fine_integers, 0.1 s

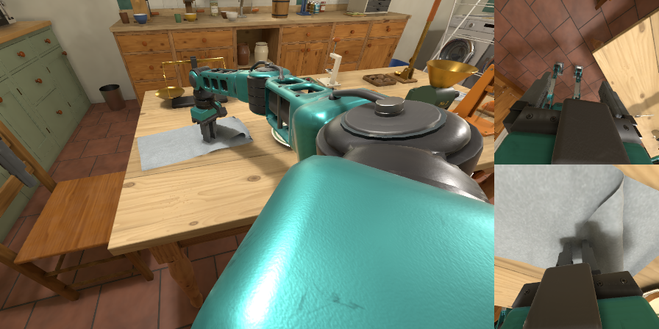R 519 -556 14, 1 0 -100, -10 -100 0, 21. L 451 -42 243, 0 0 -100, 0 -100 0, 94. Camera 82 -72 447, 37 -65 -67, -87 -50 0
51857,-55569,1406,-31355,1540,-93,2137,45050,-4162,24260,31409,33,-1,9400

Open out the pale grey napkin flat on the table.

51861,-55581,1294,-31361,1544,-82,1337,45075,-4184,24229,31410,37,-12,9400
